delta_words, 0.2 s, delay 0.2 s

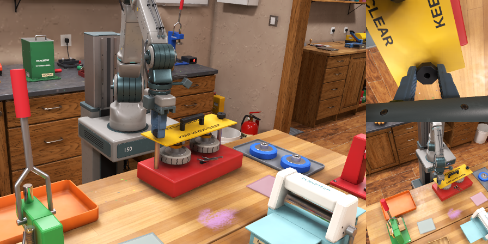R -47 417 1085, 1 100 0, 53 0 -85, 30. Base. Camera 599, 2 33 94, 100 -7 0

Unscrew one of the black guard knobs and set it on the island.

R left 1 up 1 tipnear 1 ccw 46 tipleft 1 close 29 B500500500
